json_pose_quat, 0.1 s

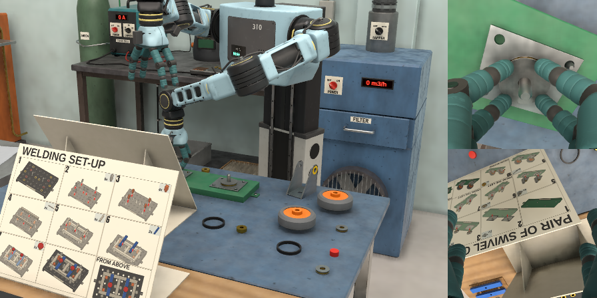R 549 55 1184, 0 0 -100, 0 100 0, 112, tips 19 -66 131, 19 66 131, -19 66 131, -19 -66 131. L 353 -97 845, 0 0 -100, 64 -77 0, 17, tips 20 18 131, 19 -15 132, -19 -18 131, -19 21 131. Base. Camera 1463 1202 1495, -68 -66 -33, -70 71 1
{"right": {"position": [0.549, 0.055, 1.184], "rotation": [0.001, 0.000, -1.000, 0.001], "gripper": 0.112, "thumb": [0.019, -0.066, 0.131], "index": [0.019, 0.066, 0.131], "middle": [-0.019, 0.066, 0.131], "ring": [-0.019, -0.066, 0.131]}, "left": {"position": [0.353, -0.097, 0.845], "rotation": [0.001, -0.940, -0.342, -0.003], "gripper": 0.017, "thumb": [0.020, 0.018, 0.131], "index": [0.019, -0.015, 0.132], "middle": [-0.019, -0.018, 0.131], "ring": [-0.019, 0.021, 0.131]}, "base": [0.000, 0.000, 0.000]}

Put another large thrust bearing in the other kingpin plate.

{"left": {"position": [0.353, -0.097, 0.844], "rotation": [0.000, -0.940, -0.342, -0.002], "gripper": 0.015, "thumb": [0.019, 0.022, 0.131], "index": [0.019, -0.019, 0.130], "middle": [-0.019, -0.021, 0.130], "ring": [-0.019, 0.021, 0.130]}}
